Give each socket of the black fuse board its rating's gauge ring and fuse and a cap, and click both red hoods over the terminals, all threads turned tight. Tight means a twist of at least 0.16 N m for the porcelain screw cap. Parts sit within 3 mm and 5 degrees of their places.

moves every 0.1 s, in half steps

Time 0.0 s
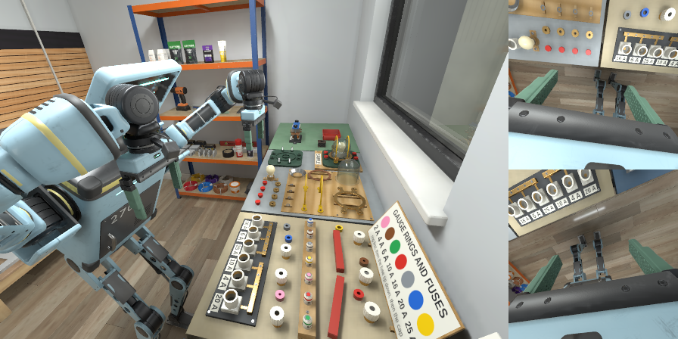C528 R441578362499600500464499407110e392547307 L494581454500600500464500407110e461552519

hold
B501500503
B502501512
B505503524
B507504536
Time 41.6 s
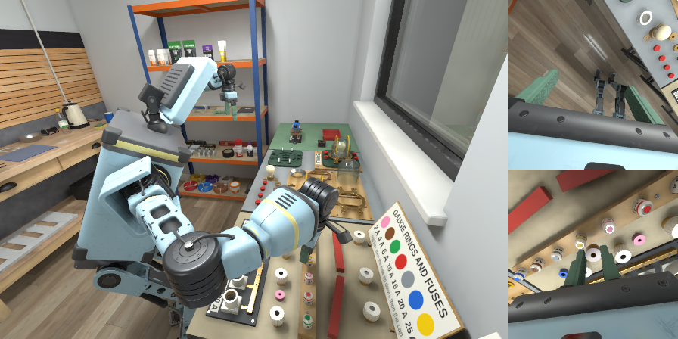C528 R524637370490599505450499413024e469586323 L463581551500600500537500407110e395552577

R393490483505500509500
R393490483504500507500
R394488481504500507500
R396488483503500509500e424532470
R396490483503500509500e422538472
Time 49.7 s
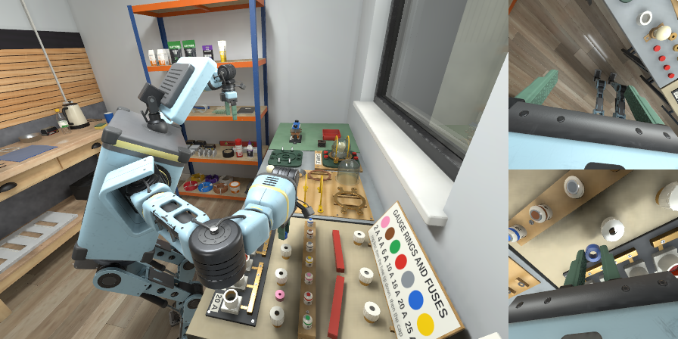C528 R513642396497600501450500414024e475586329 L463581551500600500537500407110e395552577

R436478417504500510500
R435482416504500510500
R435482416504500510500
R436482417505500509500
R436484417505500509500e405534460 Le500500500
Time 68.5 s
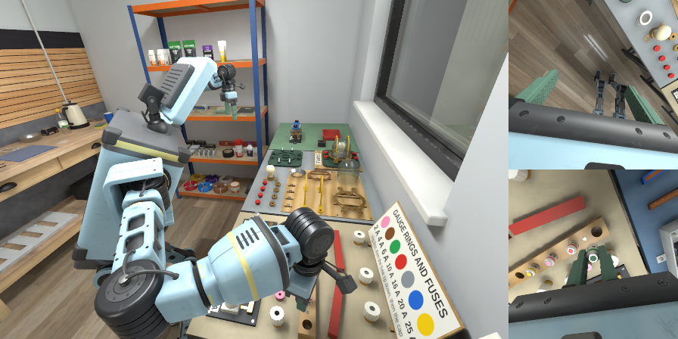C528 R519634338499600500450499414019e447590311 L463581551500600500537500407110e395552576

R464478587
R461488592
R459492594
R460492595
R462492594
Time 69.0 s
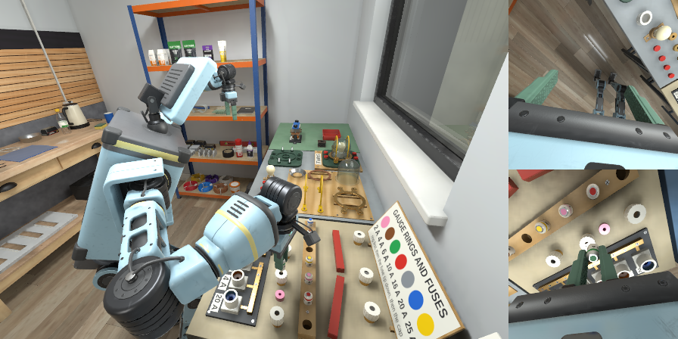C528 R508631363499600499450499414019e450589312 L463581551500600500537500407110e395552576

R460492595
R459492594
R459492594501500499500
R459492594e553492530 Le500500500
R460492595
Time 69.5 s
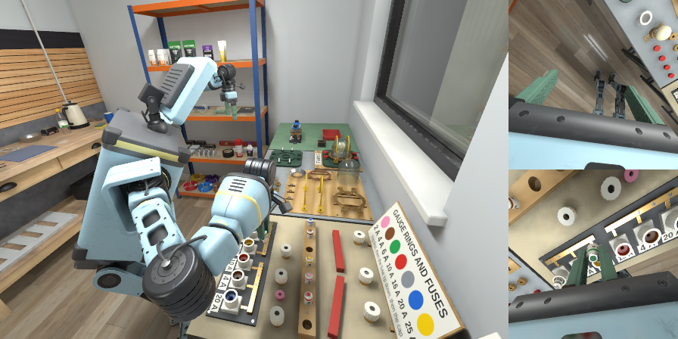C528 R497629388500600499450500414019e462589319 L463581551500600500537500407110e395552576

R460494595
R461502592
R468516574
R477532552
R489538527
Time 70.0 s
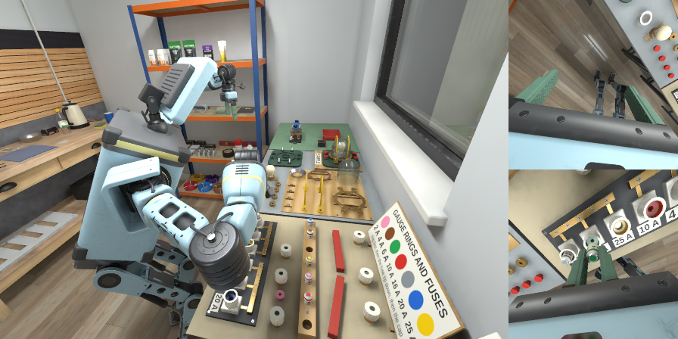C528 R489632406500600499450499414019e478588331 L463581551500600500537500407110e395552577

R497532508
R500518500
hold
R500500500
R500500500
hold
R500504500
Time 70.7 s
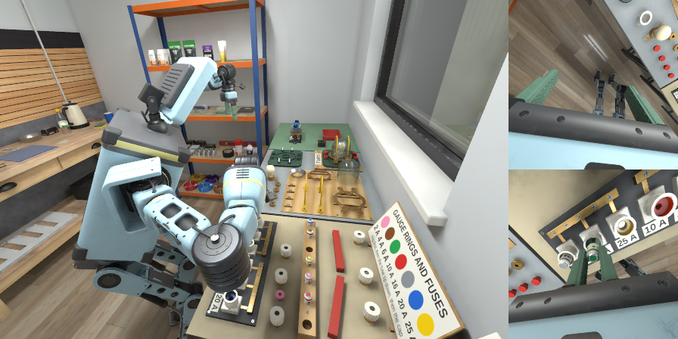C528 R488636408500600500450500414019e478590331 L463581551500600500537500407110e395552577

R500510500
R500514500
R500518500
R500522500
R500524500
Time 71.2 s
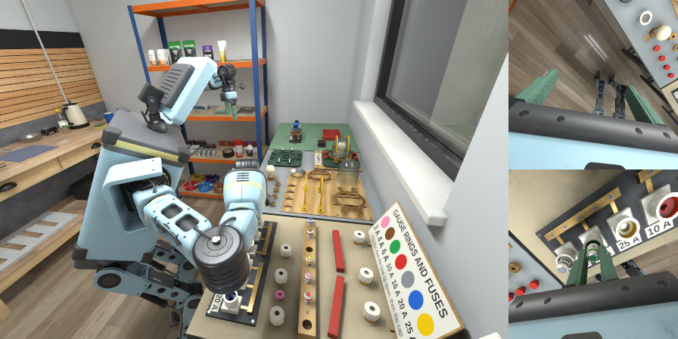C528 R488640408500600500450500414019e478591331 L463581551500600500537500407110e395552577

R500528500e499502499
R500530500
R500524500500500503500
hold
hold
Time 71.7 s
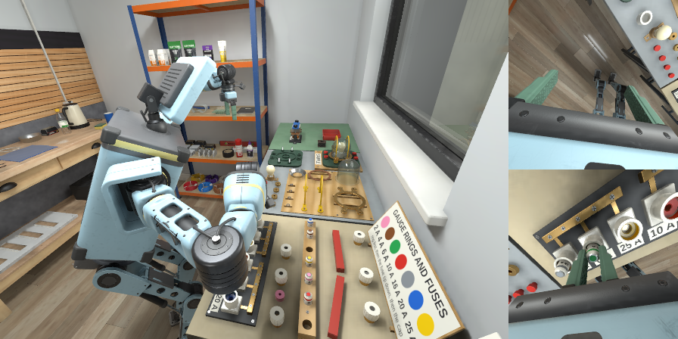C528 R488642408500600500450500414019e478591331 L463581551501600500537500407110e395552577

R499510499
R499502499
R499500499
R500500500500500500511
R500500500
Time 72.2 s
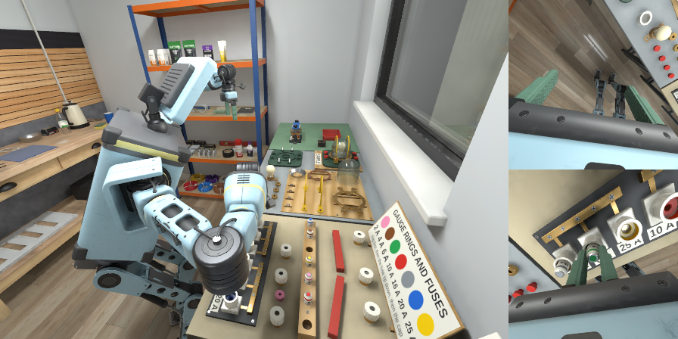C528 R488642408500600500450500414026e478591331 L463581551500600500537500407110e395552577

hold
hold
hold
hold
R500486500
R501472499500500500504
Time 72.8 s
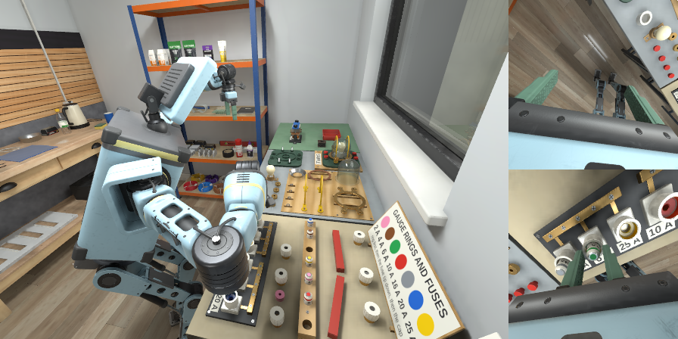C528 R488641408500600500450500414030e478591331 L463581551500600500537500407110e395552577

R507458496
R516452488
R539462469
R561478451
R574490441
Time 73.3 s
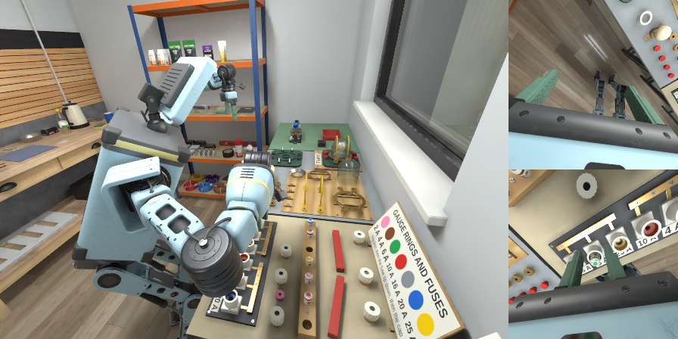C528 R498631400500600500450500414034e475588328 L463581551500600500537500407110e395552577

R577498439
R578502437
R578502437
R578502437
R577506439e501494499
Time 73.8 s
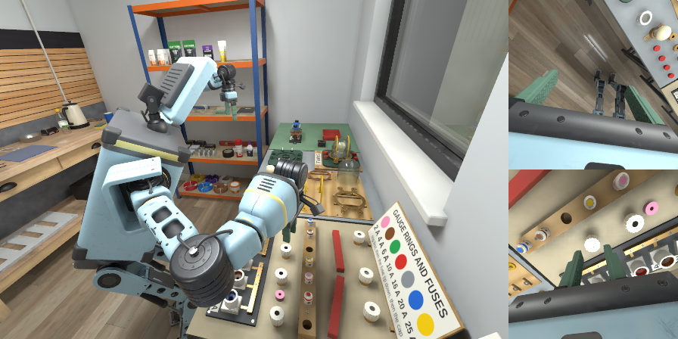C528 R520631383499600500450500414034e471590325 L463581551500600500537500407110e395552577

R572516443
R564524451499500499500
R539532469
R519528488
R506518497
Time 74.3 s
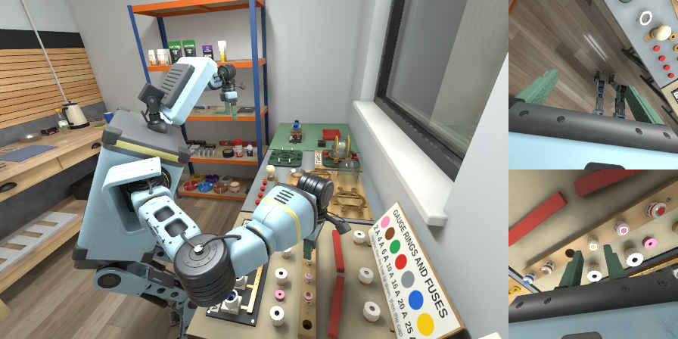C528 R531637374499600500450499414034e472590325 L463581551500600500537500407110e395552577

hold
hold
hold
R500512500
R500526500
R500532500
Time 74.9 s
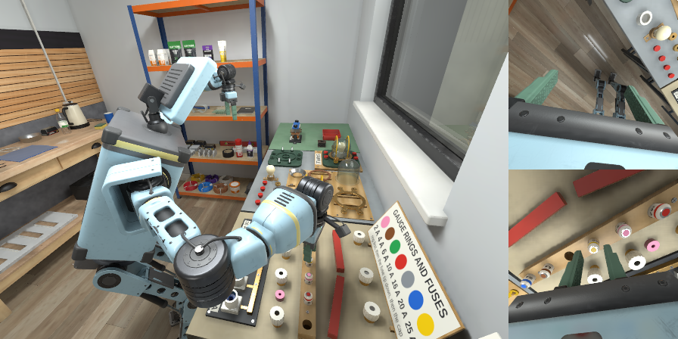C528 R531641374500600500450499414034e472591325 L463581551500600500537500407110e395552577

R500530500
R500524500
R500518500
R500510500
hold
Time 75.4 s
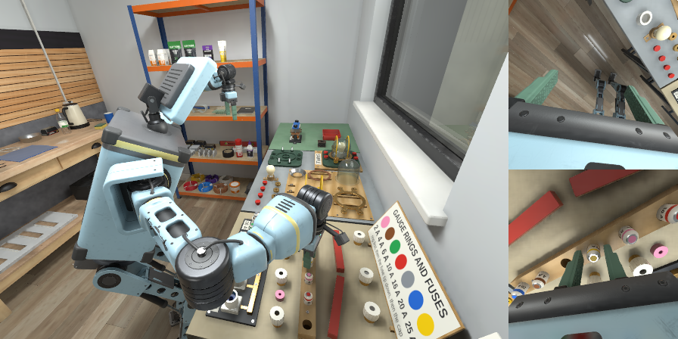C528 R531647374500600500450499414034e471592325 L463581551500600500537500407110e395552577

hold
R500500500500500500466
hold
hold
hold
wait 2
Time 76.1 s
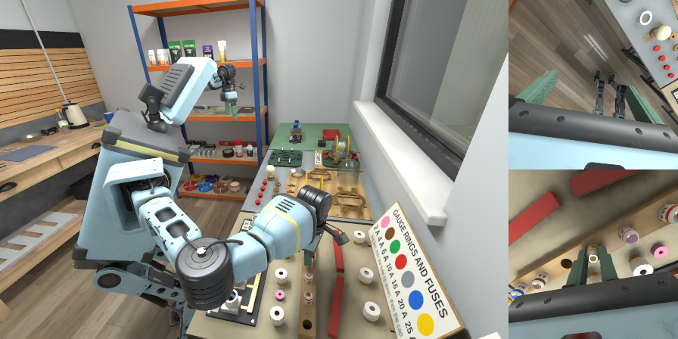C528 R531647374500600500450499414019e471592325 L463581551500600500537500407110e395552577

R500486500
R497470500
R493450501
R484438507
R458444517
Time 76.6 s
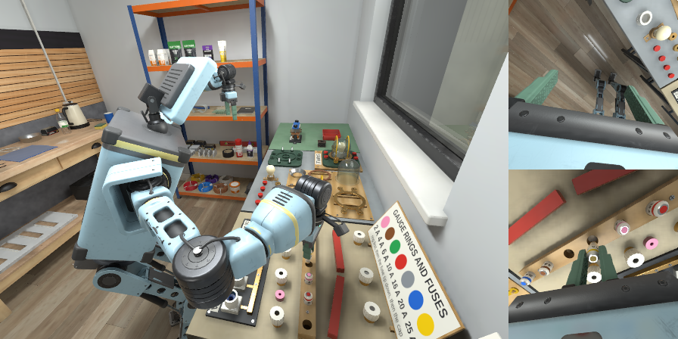C528 R529637375500600500450500414019e471590325 L463581551500600500537500407110e395552577

R433456528
R414472534
R407484538
R405490540501500501500
R404490538
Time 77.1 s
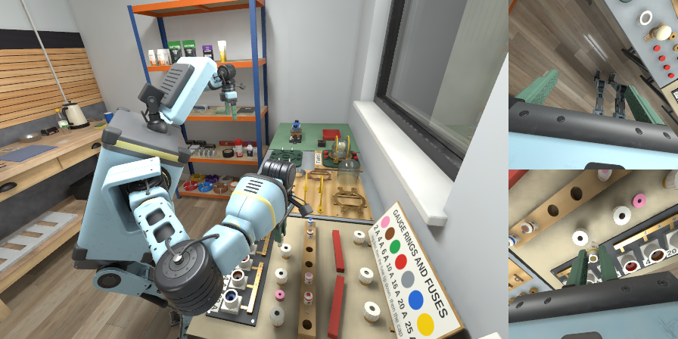C528 R508630384500600499450500414019e465589320 L463581551500600500537500407110e395552577

R404494538
R407500538
R426516532501500501500
R447532523
R471538513
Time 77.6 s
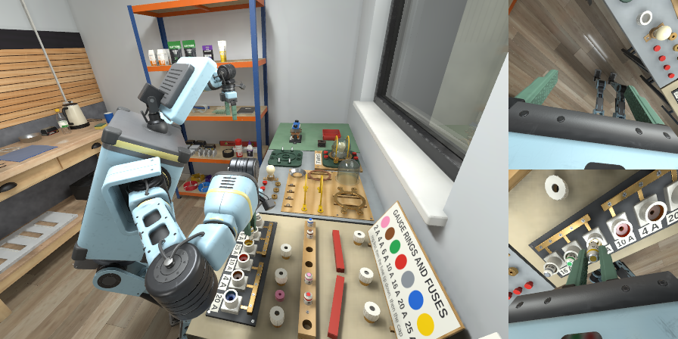C528 R486632392500600500450500414019e463589319 L463581551500600500537500407110e395552577

R490532504
R499520501
R500506500
hold
hold
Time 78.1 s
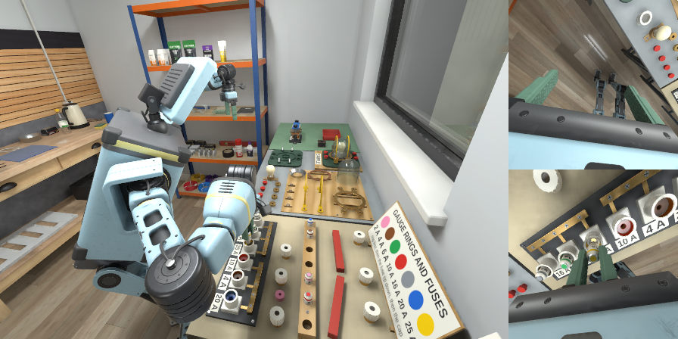C528 R485636392500600500450500414019e463590319 L463581551500600500537500407110e395552577

R500504500
R500510500
R500514500
R501518499
R501522499
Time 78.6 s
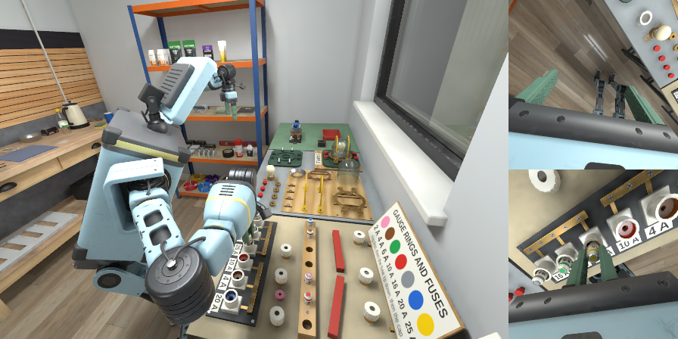C528 R485639392500600500450500414019e462591319 L463581551500600500537500407110e395552577

R500524500
R499526499
R499528499500500500500
R500522500
R500520500
hold
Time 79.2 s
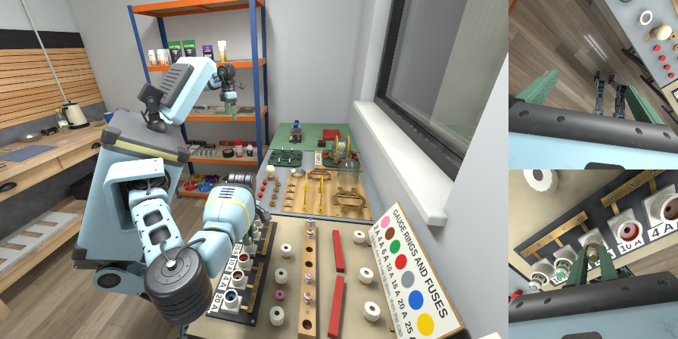C528 R485642392501600500450501414019e462591318 L463581551500600500537500407110e395552577

hold
R500510500
R500502500
R500500500
R500498500500500500511
hold
